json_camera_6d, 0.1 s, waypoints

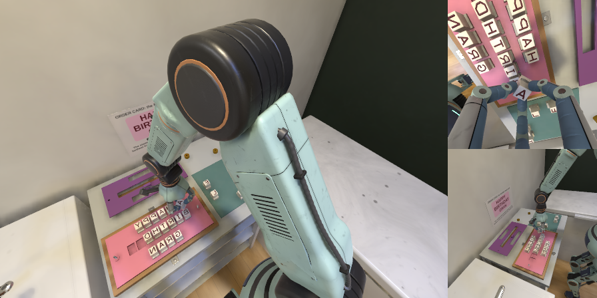R -159 194 672, 1 68 74, 26 -71 65, 23, tips 0 -18 146, 18 10 146, -18 10 146. Base. Camera 1544, 0 -68 -73
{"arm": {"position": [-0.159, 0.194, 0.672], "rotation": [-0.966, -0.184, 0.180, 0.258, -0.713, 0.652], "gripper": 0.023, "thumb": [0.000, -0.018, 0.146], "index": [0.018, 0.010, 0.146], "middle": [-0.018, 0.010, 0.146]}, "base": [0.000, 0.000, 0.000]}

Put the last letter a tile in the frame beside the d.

{"arm": {"position": [-0.249, 0.253, 0.617], "rotation": [-0.747, -0.487, 0.452, 0.664, -0.548, 0.508], "gripper": 0.008, "thumb": [0.000, -0.012, 0.142], "index": [0.008, 0.005, 0.141], "middle": [-0.008, 0.005, 0.141]}, "base": [0.000, 0.000, 0.000]}
